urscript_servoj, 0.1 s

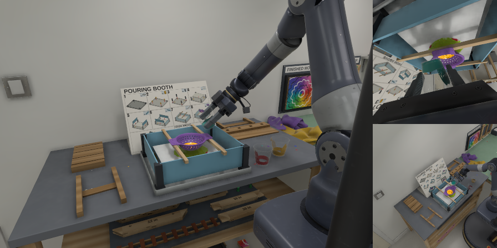R joints 0 31 96 57 55 56, 517 152 163, 20 69 -69, -98 10 -18, 58. Torso joints 499. Base. Camera -238 467 443, 90 -28 -34, -31 -95 -4
servoj([0.0074, 0.5343, 1.6727, 1.0025, 0.9650, 0.9748])
rq_move(120)
set_torso([0.499])
set_base([0.000, 0.000, 0.0000])

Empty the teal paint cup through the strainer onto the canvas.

servoj([0.0085, 0.5352, 1.6724, 1.0028, 0.9679, 0.9722])
rq_move(127)
set_base([0.000, 0.000, -0.0001])
